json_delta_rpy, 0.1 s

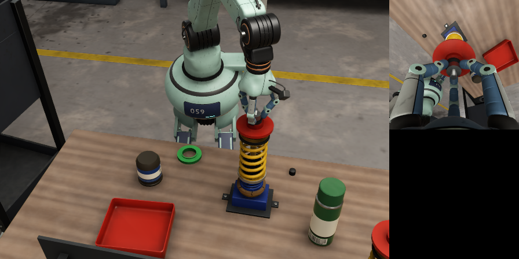R 487 185 355, -1 0 -100, 25 -97 0, 25, tips 0 -22 146, 17 11 146, -18 10 146. Base. Camera 1410 129 1097, -75 -9 -65, -8 100 -4

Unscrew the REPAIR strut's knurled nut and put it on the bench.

{"arm": {"position": {"x": 0.2, "y": -0.4, "z": 0.0}, "rotation": {"roll": 0.0, "pitch": 0.3, "yaw": 11.7}, "grip": 0.07, "thumb": {"thumb_x": 0.0, "thumb_y": 1.1, "thumb_z": 0.0}}}
